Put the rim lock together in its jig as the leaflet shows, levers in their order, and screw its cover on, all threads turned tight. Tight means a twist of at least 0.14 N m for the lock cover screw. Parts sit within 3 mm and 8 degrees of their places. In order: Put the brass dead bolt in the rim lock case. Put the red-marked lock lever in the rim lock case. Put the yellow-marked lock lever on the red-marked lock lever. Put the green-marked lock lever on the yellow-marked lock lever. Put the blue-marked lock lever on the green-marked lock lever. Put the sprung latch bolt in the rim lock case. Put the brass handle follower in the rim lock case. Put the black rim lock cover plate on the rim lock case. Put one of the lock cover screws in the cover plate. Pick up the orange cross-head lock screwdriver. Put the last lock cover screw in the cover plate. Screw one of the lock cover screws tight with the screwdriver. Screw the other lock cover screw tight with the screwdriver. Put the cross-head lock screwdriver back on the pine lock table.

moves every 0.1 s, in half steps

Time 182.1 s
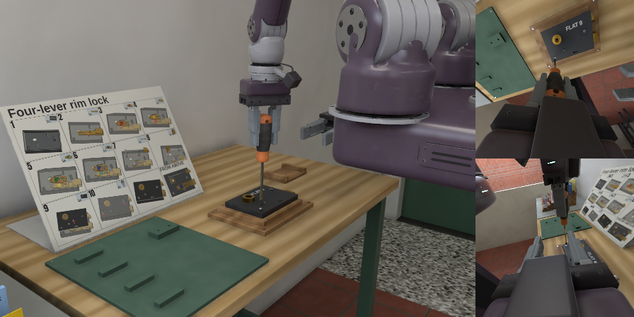C517 R543558496426511433432496574050e583484546 L515558480500600500589500545032e529443444

L500498500500386500500
L500498498500386500500
L501498494502384500500
L503498496502384502500
L502498498500386502500
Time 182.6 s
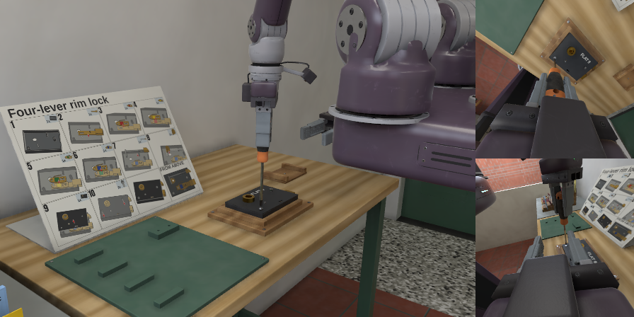C517 R543558496426511433432496574050e583484546 L516558481500600500504500600032e529443444

L500498500500386500500
L500498498502384500500
L498498498500386500500
L498498498500388500500
L500500498500396502500
